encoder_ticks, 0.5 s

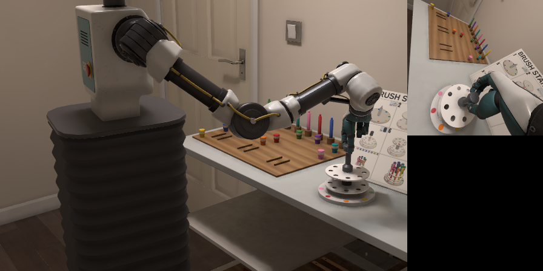R joints 42 23 71 52 -95 -56, 574 -324 154, -1 0 -100, 55 83 0, 23, tips 14 28 124, 24 66 126, 6 66 125, -10 40 65, -21 40 58. Torso joints 402. Base. Camera -415 -1450 691, 40 86 -32, 90 -43 -3
2530,2312,2852,2634,966,1410,23,14,28,124,24,66,126,6,66,125,-10,40,65,-21,40,58,402,0,0,2048

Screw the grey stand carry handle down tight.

2376,2209,3087,2185,1110,2082,7,17,50,118,22,53,122,6,55,121,-10,40,60,-21,40,54,402,0,0,2048
